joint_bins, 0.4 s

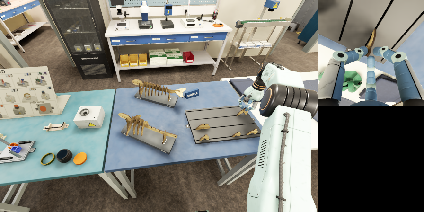R joints 36 58 45 4 73 -36, 528 -404 61, -4 0 -100, 100 -3 -4, 12, tips 0 -16 147, 11 7 147, -12 7 147. Torso joints 276. Base. Camera 52 199 662, 68 -10 -73, -14 -99 0

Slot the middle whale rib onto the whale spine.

128 128 128 128 128 128 0 128 131 127 124 126 126 132 126 126 128 128 128 128
